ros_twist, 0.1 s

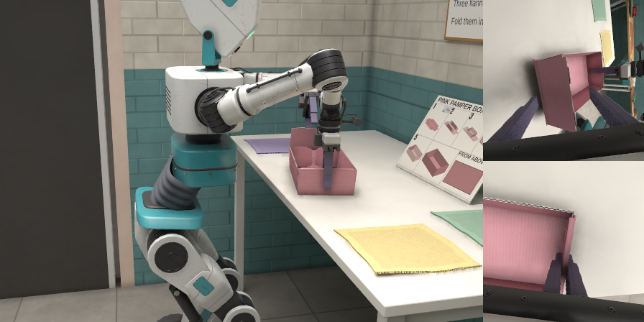R 403 -157 39, 0 -2 -100, -22 -97 2, 9. L 481 191 126, -18 -74 -64, -14 -63 76, 110. Base. Camera -202 -1582 536, 22 94 -27, 97 -22 1

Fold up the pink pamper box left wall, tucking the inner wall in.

right_twist: {linear: {x: 0.000, y: 0.000, z: 0.000}, angular: {x: 0.00, y: 0.00, z: 0.00}}
right_gripper: {position: 0.007}
left_twist: {linear: {x: -0.002, y: -0.011, z: -0.076}, angular: {x: -0.31, y: 0.06, z: 0.00}}
left_gripper: {position: 0.120}
cmd_vel: {linear: {x: 0.000, y: 0.000}, angular: {z: 0.00}}
